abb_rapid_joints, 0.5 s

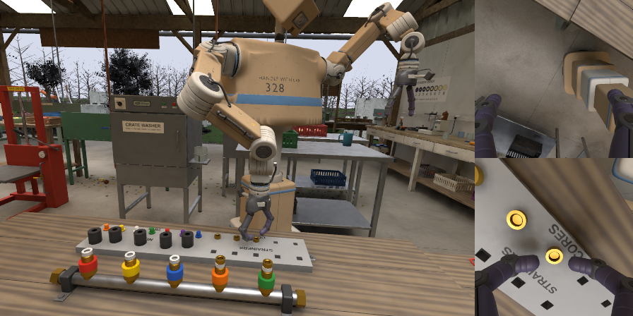R joints 63 28 -113 94 -55 -26 48, 288 -223 872, 0 0 -100, -25 97 0, 31, tips 0 -24 130, 0 24 131. L joints -16 144 19 126 -51 36 -114, 303 361 1260, 0 0 -100, 0 -100 0, 126, tips 0 75 146, 0 -74 147. Torso joints 702. Base. Camera 848 -580 1275, -87 44 -23, 44 90 4
T_ROB_R: MoveAbsJ [63.4,27.9,-112.5,93.6,-55.4,-25.6,48.2], vmax, fine, tool0;
T_ROB_R: g_MoveTo 31.1;
T_ROB_R: Set_thumb [0.0,-24.1,129.6];
T_ROB_R: Set_index [0.0,23.7,130.9];
T_ROB_L: MoveAbsJ [-15.8,143.6,19.1,125.9,-50.8,35.8,-113.6], vmax, fine, tool0;
T_ROB_L: g_MoveTo 126.1;
T_ROB_L: Set_thumb [0.0,74.6,146.0];
T_ROB_L: Set_index [0.0,-74.1,146.5];
Set_torso [702.2];
Set_base [0.0,0.0,0.0];

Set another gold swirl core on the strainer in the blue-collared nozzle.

T_ROB_R: MoveAbsJ [61.5,27.0,-113.1,90.2,-52.8,-25.5,45.6], vmax, fine, tool0;
T_ROB_R: g_MoveTo 31.3;
T_ROB_R: Set_thumb [0.0,-24.0,129.6];
T_ROB_R: Set_index [0.0,23.6,131.0];
T_ROB_L: MoveAbsJ [-15.9,143.6,19.2,125.8,-50.8,35.8,-113.6], vmax, fine, tool0;
Set_base [0.1,0.1,0.0];
